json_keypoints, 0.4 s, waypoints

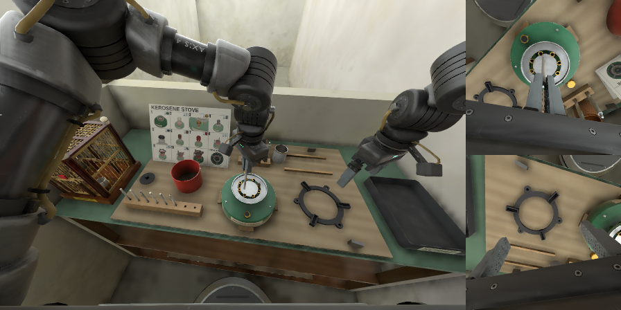R 400 -360 292, 1 0 -100, -34 94 -1, 110. L 449 -45 271, -1 0 -100, 88 48 -1, 6. Base. Head 0 45. Camera 132 -1 651, 70 0 -71, 0 -100 0
{"right": {"points": [399.3, -359.9, 412.4, 422.4, -421.3, 292.8, 377.7, -299.2, 292.1]}, "left": {"points": [450.4, -45.9, 391.3, 460.5, -39.2, 271.2, 438.1, -51.6, 271.4]}, "base": [0.0, 0.0, 0.000], "head": [-0.002, 0.789]}

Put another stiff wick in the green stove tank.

{"right": {"points": [399.1, -359.8, 412.9, 422.3, -421.1, 293.2, 377.6, -299.0, 292.6]}, "left": {"points": [455.3, -100.7, 379.4, 463.5, -96.0, 259.4, 446.0, -105.6, 259.5]}}
